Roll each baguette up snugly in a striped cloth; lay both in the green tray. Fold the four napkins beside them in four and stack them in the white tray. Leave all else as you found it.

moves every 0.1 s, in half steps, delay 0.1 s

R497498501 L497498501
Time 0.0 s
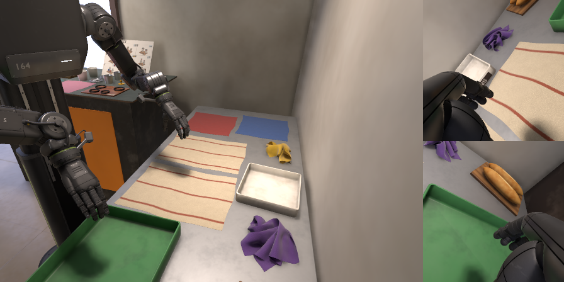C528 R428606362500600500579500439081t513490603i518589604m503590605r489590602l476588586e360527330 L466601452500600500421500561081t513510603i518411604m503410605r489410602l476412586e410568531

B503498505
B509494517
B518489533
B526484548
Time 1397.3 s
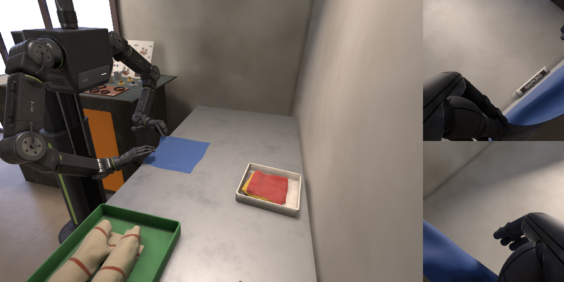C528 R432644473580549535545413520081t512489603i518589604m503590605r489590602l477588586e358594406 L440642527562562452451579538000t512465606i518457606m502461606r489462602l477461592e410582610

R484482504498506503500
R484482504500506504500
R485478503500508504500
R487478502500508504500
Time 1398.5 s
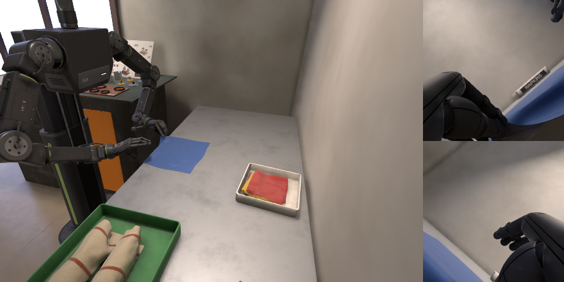C528 R428634474579556524554417516081t512489603i518589604m503590605r489590602l477588586e350591403 L440642527562562452451579538000t512465606i518457606m502461606r489462602l477461592e410582610

hold
hold
hold
hold
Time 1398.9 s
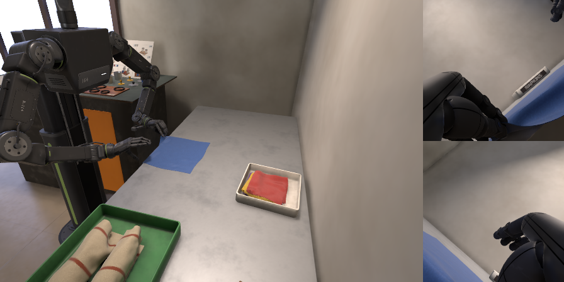C528 R428634474579556523554417515081t512489603i518589604m503590605r489590602l477588586e350591403 L440642527562562452451579538000t512465606i518457606m502461606r489462602l477461592e410582610

hold
hold
hold
hold
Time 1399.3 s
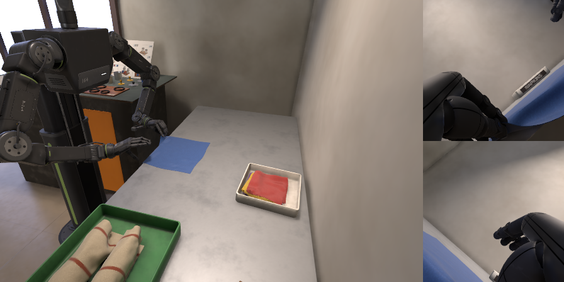C528 R428634474579556523554417515081t512489603i518589604m503590605r489590602l477588586e350591403 L440642527562562452451579538000t512465606i518457606m502461606r489462602l477461592e410582610

hold
hold
hold
hold
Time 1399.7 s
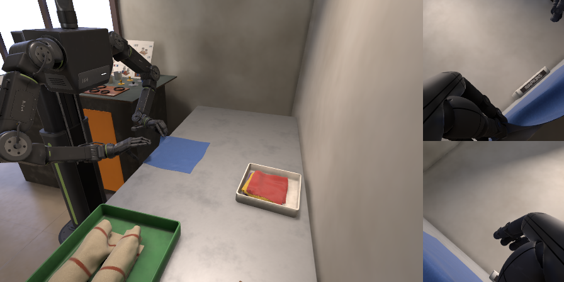C528 R428634474579556523554417515081t512489603i518589604m503590605r489590602l477588586e350591403 L440642527562562452451579538000t512465606i518457606m502461606r489462602l477461592e410582610

hold
hold
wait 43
R495500497501498498500
R490502494499496497500
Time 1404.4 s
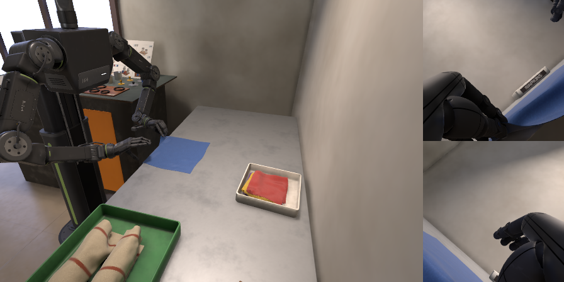C528 R428634474579556523554417515081t512489603i518589604m503590605r489590602l477588586e350591403 L440642527562562452451579538000t512465606i518457606m502461606r489462602l477461592e410582610

R481506484500494496500
R475510479500492496500
R470514476503490495500
R470516476503490495500
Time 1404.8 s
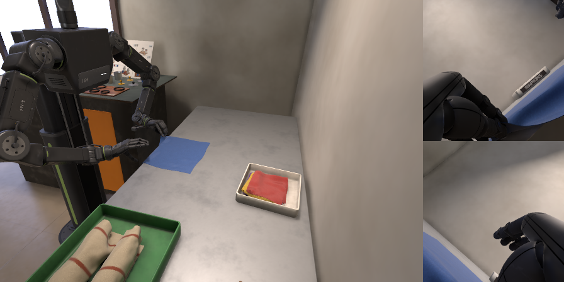C528 R425635472580555525552416517081t512489603i518589604m503590605r489590602l477588586e349590401 L440642527562562452451579538000t512465606i518457606m502461606r489462602l477461592e410582610

R474522478503490495500
R479526481501490494500
R484534484501490494500
R488538488501490494500
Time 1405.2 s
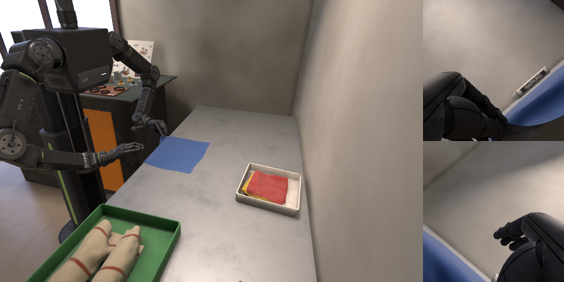C528 R421638468580552531548414518081t512489603i518589604m503590605r489590602l477588586e349588399 L440642527562562452451579538000t512465606i518457606m502461606r489462602l477461592e410582610

R492540490503492495500
R492538493503492495500
R494532494
R496524495502496497500
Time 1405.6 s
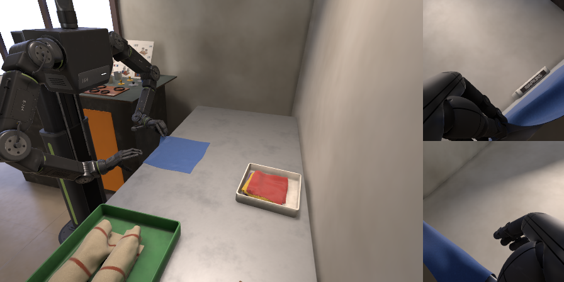C528 R420645466580548536544412519081t512489603i518589604m503590605r489590602l477588586e351590401 L440642527562562452451579538000t512465606i518457606m502461606r489462602l477461592e410582610

hold
hold
hold
hold
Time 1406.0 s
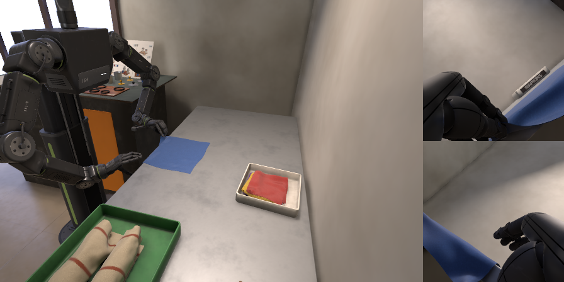C528 R419648466580547538543412519081t512489603i518589604m503590605r489590602l477588586e352591403 L440642527562562452451579538000t512465606i518457606m502461606r489462602l477461592e410582610

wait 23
R502500504
R509502505
R516504509
R522506510
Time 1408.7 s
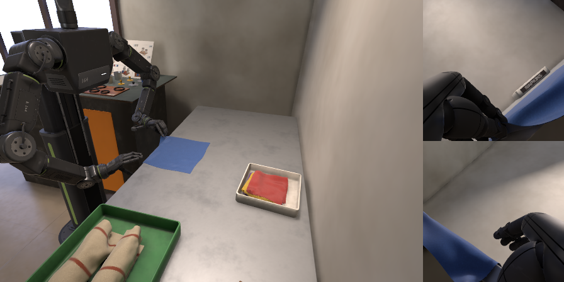C528 R420648466580547537543412519081t512489603i518589604m503590605r489590602l477588586e352592403 L440642527562562452451579538000t512465606i518457606m502461606r489462602l477461592e410582610

R525506512
R529506515
R529504515
R529500515
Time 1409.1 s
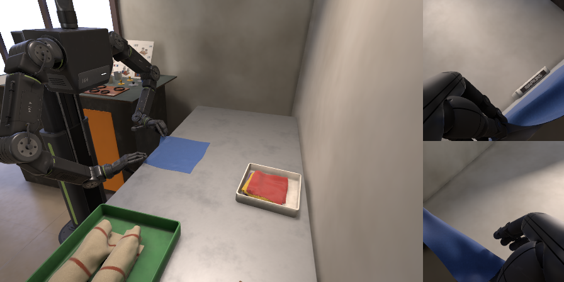C528 R425649469580547538542412519081t512489603i518589604m503590605r489590602l477588586e355593405 L440642527562562452451579538000t512465606i518457606m502461606r489462602l477461592e410582610

R530498516
R530498516
R529498515
R527496514
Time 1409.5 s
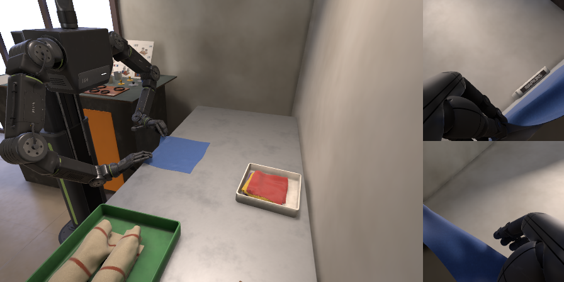C528 R430649471580547537543412519081t512489603i518589604m503590605r489590602l477588586e358595407 L440642527562562452451579538000t512465606i518457606m502461606r489462602l477461592e410582610

R522492510
R515488506
R507482504
R502478501
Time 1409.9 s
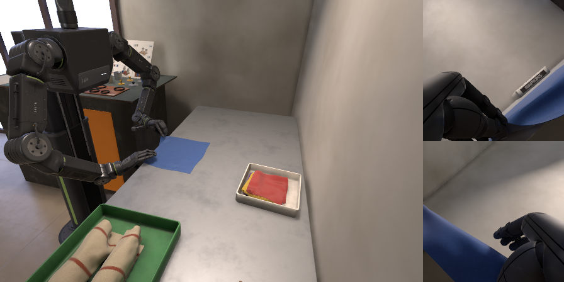C528 R434648473580547537543412520081t512489603i518589604m503590605r489590602l477588586e360596409 L440642527562562452451579538000t512465606i518457606m502461606r489462602l477461592e410582610

R499476502
R497476501
R497478501
R495478501500500500500
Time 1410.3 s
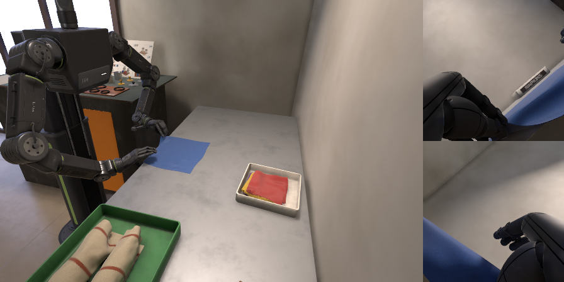C528 R434644473580547537543412520081t512489603i518589604m503590605r489590602l477588586e359594407 L440642527562562452451579538000t512465606i518457606m502461606r489462602l477461592e410582610

R495482501499502502500
R492482502498504503500
R492482502498504503500
R492482502498504503500
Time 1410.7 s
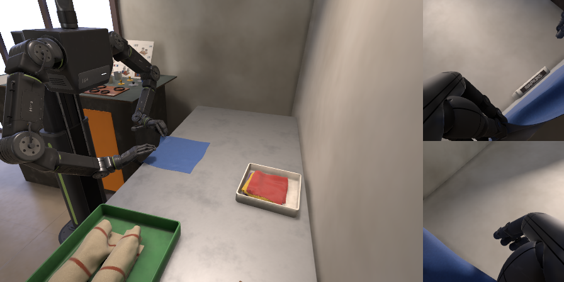C528 R433641473580548536544413520081t512489603i518589604m503590605r489590602l477588586e358593405 L440642527562562452451579538000t512465606i518457606m502461606r489462602l477461592e410582610

R495482501498504503500
R496482500498506503500
R496482500497506505500
R495482501497508505500
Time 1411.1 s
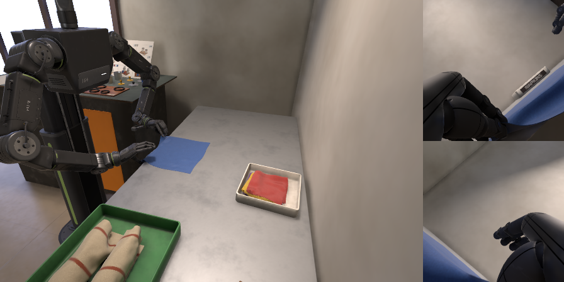C528 R433639473580551533547414519081t512489603i518589604m503590605r489590602l477588586e356592404 L440642527562562452451579538000t512465606i518457606m502461606r489462602l477461592e410582610

R495482501497508505500
R493482500500508504500
R493486500
R495488501499504502500
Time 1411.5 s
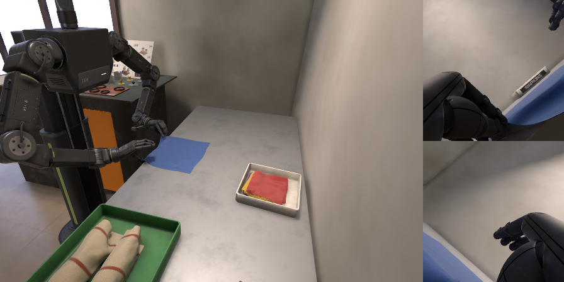C528 R432636473579554529551416518081t512489603i518589604m503590605r489590602l477588586e353591403 L440642527562562452451579538000t512465606i518457606m502461606r489462602l477461592e410582610

hold
hold
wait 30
R495502497
R491504492
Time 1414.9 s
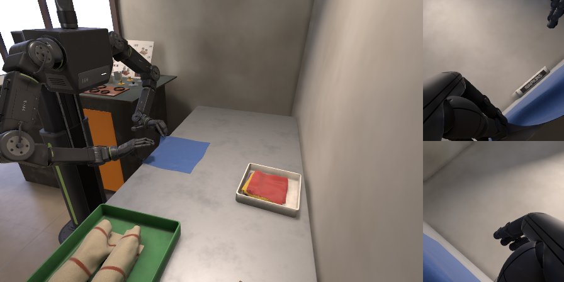C528 R432635473579554527551416518081t512489603i518589604m503590605r489590602l477588586e352591402 L440642527562562452451579538000t512465606i518457606m502461606r489462602l477461592e410582610

R483508485501500498500
R477512480
R474514478501502498500
R474516478501502498500
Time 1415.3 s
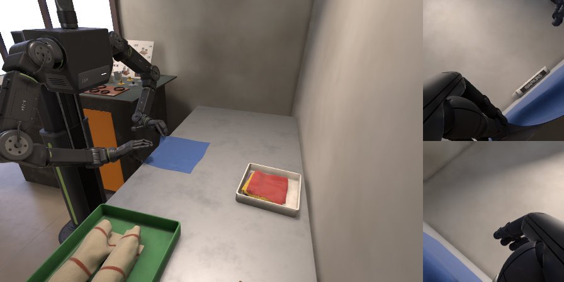C528 R430636471580554528551416518081t512489603i518589604m503590605r489590602l477588586e351590402 L440642527562562452451579538000t512465606i518457606m502461606r489462602l477461592e410582610

R473520482500504496500
R475526488501508494500
R475530495501512494500
R476532497501514494500
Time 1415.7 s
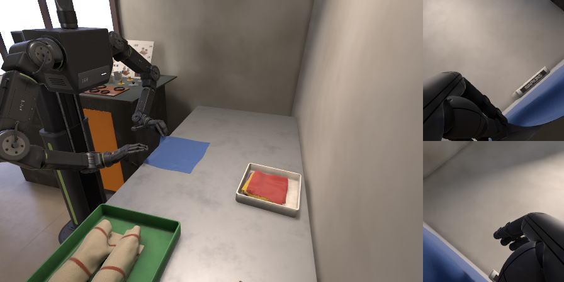C528 R426639468581552526550415516081t512489603i518589604m503590605r489590602l477588586e349590402 L440642527562562452451579538000t512465606i518457606m502461606r489462602l477461592e410582610

R477532500502514492500
R477532500502514492500
R481526500501512494500
R486520501
